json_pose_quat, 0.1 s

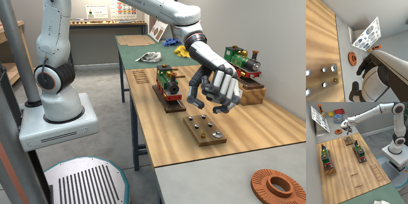R 438 -472 968, -42 -29 -86, 45 -89 8, 13, tips 24 42 155, 25 90 157, 9 62 105, -14 57 94, -30 55 85. Base. Camera 89 -829 1260, 39 79 -48, 90 -44 1
{"arm": {"position": [0.438, -0.472, 0.968], "rotation": [0.097, 0.940, 0.216, -0.245], "gripper": 0.013, "thumb": [0.024, 0.042, 0.155], "index": [0.025, 0.090, 0.157], "middle": [0.009, 0.062, 0.105], "ring": [-0.014, 0.057, 0.094], "little": [-0.030, 0.055, 0.085]}, "base": [0.000, 0.000, 0.000]}

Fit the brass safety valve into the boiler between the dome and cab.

{"arm": {"position": [0.437, -0.472, 0.954], "gripper": 0.012, "thumb": [0.024, 0.041, 0.154], "index": [0.025, 0.087, 0.156], "little": [-0.029, 0.055, 0.084]}}
